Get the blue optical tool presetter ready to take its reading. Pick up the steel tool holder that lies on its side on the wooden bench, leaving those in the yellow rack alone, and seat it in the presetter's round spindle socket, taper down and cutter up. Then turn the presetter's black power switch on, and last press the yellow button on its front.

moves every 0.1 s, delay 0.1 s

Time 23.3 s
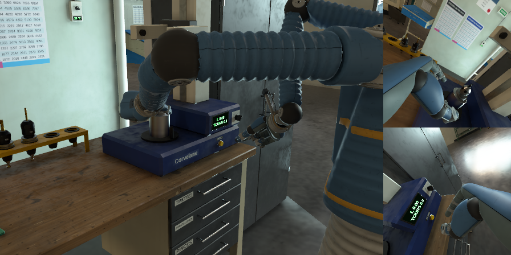C518 R558631620426557536558525578014t526547697i528603700m511570619r482565606e606497613 L462593595532546583594497465074t526494698i526357700m511430619r481436607e498521431

hold
hold
R501499499
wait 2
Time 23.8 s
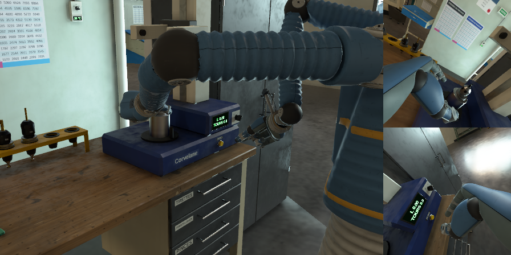C518 R558631620426557536558525578014t526547697i528603700m511570619r482565606e606497613 L462593595532546583594497465074t526494698i526357700m511430619r481436607e498521431

hold
hold
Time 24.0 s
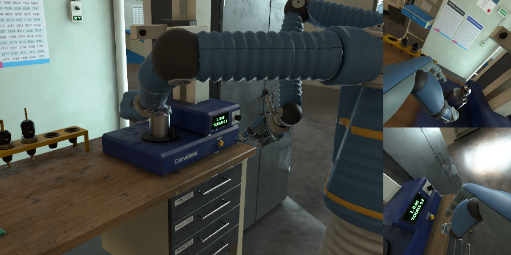C518 R558631619426557536558525578014t526547697i528603700m511570619r482565606e606497613 L462593595532546583594497465074t526494698i526357700m511430619r481436607e498521431

hold
hold
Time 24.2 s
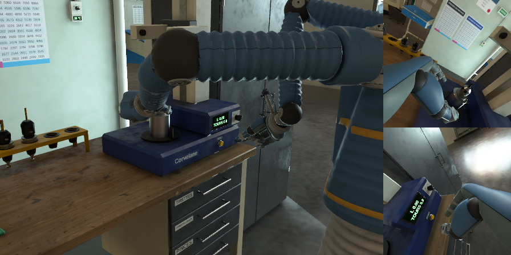C518 R558631619426557536558525578014t526547697i528603700m511570619r482565606e606497613 L462593595532546583594497465074t526494698i526357700m511430619r481436607e498521431

hold
hold
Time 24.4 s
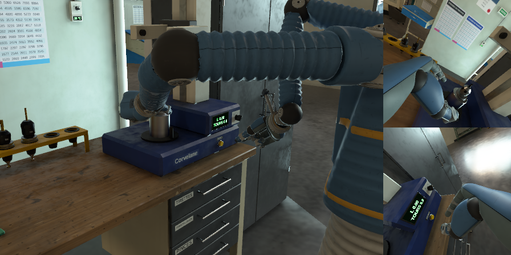C518 R558631619426557536558525578014t526547697i528603700m511570619r482565606e606497613 L462593595532546583594497465074t526494698i526357700m511430619r481436607e498521431

hold
hold
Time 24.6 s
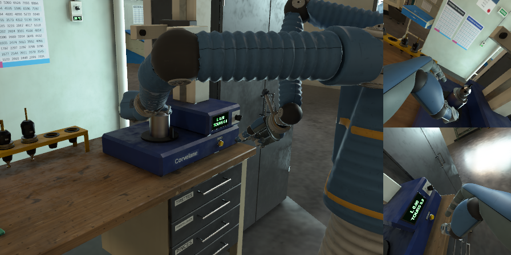C518 R558631619426557536558525578014t526547697i528603700m511570619r482565606e606497613 L462593595532546583594497465074t526494698i526357700m511430619r481436607e498521431

done
